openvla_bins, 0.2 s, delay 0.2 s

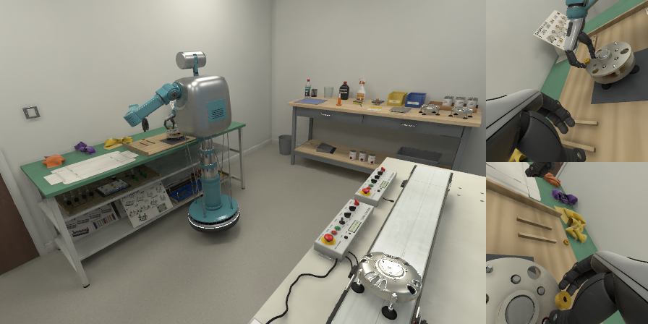R -672 -315 2343, 5 91 41, -100 5 1, 32, tips 15 23 124, 24 70 125, 6 70 125. L -807 -269 2100, 5 91 41, 7 40 -91, 34, tips 15 -22 124, 24 -71 125, 7 -71 125. Base. Camera 739, -4 -91 -41

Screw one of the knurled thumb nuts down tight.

127 128 128 127 93 113 60 128 131 128 128 125 128 128 125 128 128 128 128 128 128 128 90 128 128 128 128 128 128 128 128 128 128 128 128
